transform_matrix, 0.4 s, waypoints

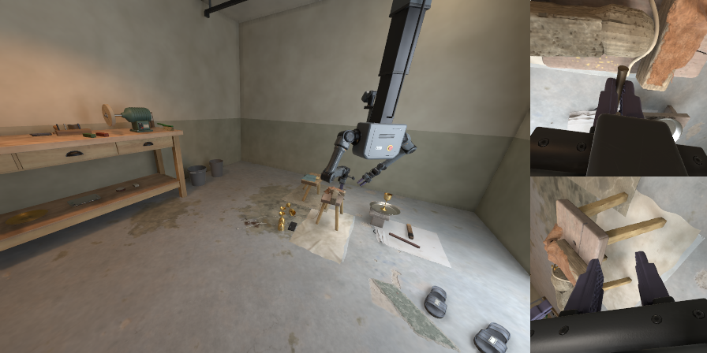R 368 -254 395, 19 64 -75, -4 -75 -66, 40. L 229 59 423, 17 -11 -98, 75 -63 20, 9. Base. Camera -1270 1117 1156, 92 -16 -36, -16 -99 3
right matrix: 0.981 -0.036 0.190 0.368 -0.152 -0.755 0.638 -0.254 0.120 -0.655 -0.746 0.395; gripper: 0.040
left matrix: 0.638 0.750 0.173 0.229 0.770 -0.629 -0.108 0.059 0.028 0.203 -0.979 0.423; gripper: 0.009
base: 0.000 0.000 0.000

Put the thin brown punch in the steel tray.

right matrix: 0.981 -0.036 0.190 0.369 -0.152 -0.754 0.639 -0.254 0.121 -0.656 -0.745 0.396
left matrix: 0.744 0.648 0.161 0.226 0.668 -0.720 -0.187 0.037 -0.005 0.247 -0.969 0.423; gripper: 0.001
base: 0.000 0.000 0.001
